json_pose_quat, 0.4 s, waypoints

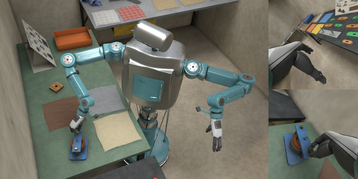R 471 -344 117, 1 0 -100, 86 -52 0, 0, tips 7 38 125, 23 54 126, 6 45 69. L 400 430 332, 0 0 -100, -88 -47 0, 96, tips 15 12 123, 21 -106 124, 4 -106 125. Base. Camera 1245 240 1512, -65 -19 -73, -32 95 3
{"right": {"position": [0.471, -0.344, 0.117], "rotation": [0.000, 0.871, 0.491, 0.004], "gripper": 0.000, "thumb": [0.007, 0.038, 0.125], "index": [0.023, 0.054, 0.126], "middle": [0.006, 0.045, 0.069]}, "left": {"position": [0.400, 0.430, 0.332], "rotation": [0.001, -0.857, 0.516, -0.001], "gripper": 0.096, "thumb": [0.015, 0.012, 0.123], "index": [0.021, -0.106, 0.124], "middle": [0.004, -0.106, 0.125]}, "base": [0.000, 0.000, 0.000]}

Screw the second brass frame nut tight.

{"right": {"position": [0.471, -0.344, 0.116], "rotation": [0.000, 0.871, 0.491, 0.003], "thumb": [0.017, 0.046, 0.122], "index": [0.019, 0.047, 0.122], "middle": [0.006, 0.045, 0.068]}}
